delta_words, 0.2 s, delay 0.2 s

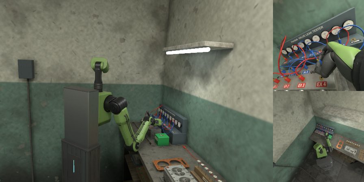R 221 579 1655, -3 50 86, 100 -1 5, 2, tips 18 35 106, 19 57 108, 7 46 62, -10 43 55. Base. Camera 1513, 1 16 99, 100 -5 0

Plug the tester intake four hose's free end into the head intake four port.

R left 2 down 11 away 2 tipaway 1 tipleft 1 close 1t502514492i503485489m500500499r500501499 B500500500
